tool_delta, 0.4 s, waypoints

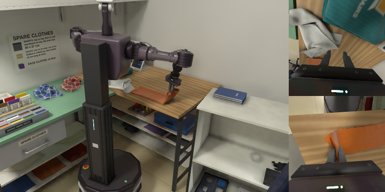R 214 756 1669, -16 98 13, -75 -21 62, 11. L -210 690 2100, 31 95 -3, 34 -8 94, 39. Base. Camera 1661, 1 43 90, 100 -2 0

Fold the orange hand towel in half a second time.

R500548476507500500496 L500500500500501501500 B500500500
